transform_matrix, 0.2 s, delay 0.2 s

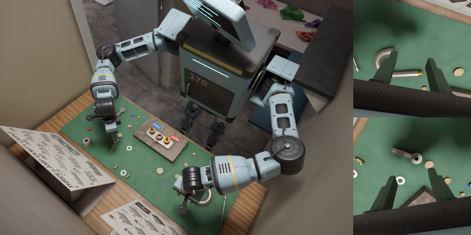R 468 -279 121, 0 0 -100, -59 -80 0, 54. L 522 186 144, 1 0 -100, 4 -100 0, 50. Base. Camera 785 244 1058, -51 -29 -81, -57 82 7
right matrix: 0.805 -0.593 0.000 0.468 -0.593 -0.805 0.004 -0.279 -0.002 -0.003 -1.000 0.121; gripper: 0.054
left matrix: 0.999 0.043 0.005 0.522 0.043 -0.999 -0.004 0.186 0.005 0.004 -1.000 0.144; gripper: 0.050
base: 0.000 0.000 0.000

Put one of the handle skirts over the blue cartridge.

right matrix: 0.805 -0.594 0.004 0.528 -0.594 -0.805 0.002 -0.354 0.003 -0.004 -1.000 0.099
left matrix: 0.999 0.043 0.004 0.522 0.043 -0.999 -0.004 0.186 0.004 0.004 -1.000 0.143
